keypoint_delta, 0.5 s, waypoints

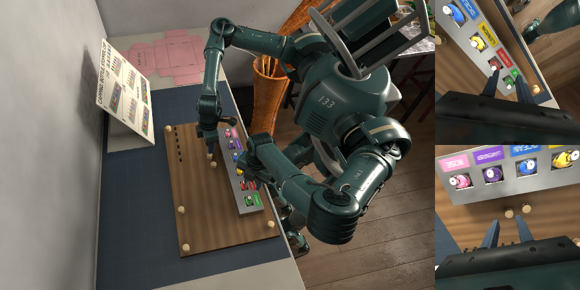R -30 833 661, 0 100 0, 26 0 -96, 35. L 119 813 488, 0 100 0, 82 0 -57, 35. Base. Camera 914, 0 78 62, 100 0 0

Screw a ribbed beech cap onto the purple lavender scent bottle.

R501502496499501500500500500 L552519401505500551493500448 B500500500
